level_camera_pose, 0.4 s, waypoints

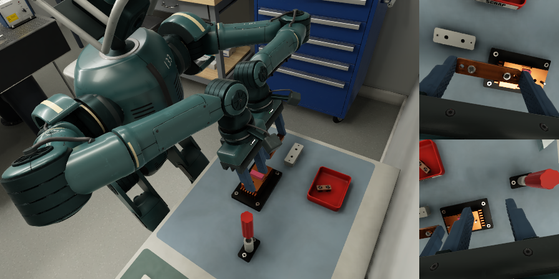R 32 521 360, 22 96 -17, -57 -1 -82, 45. L 95 587 512, 25 95 -18, -58 0 -82, 85. Base. Camera 704, -10 73 68, 99 13 0
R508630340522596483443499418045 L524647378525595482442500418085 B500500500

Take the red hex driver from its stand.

R506624322520597484443499418045 L511648366525595483443500418046
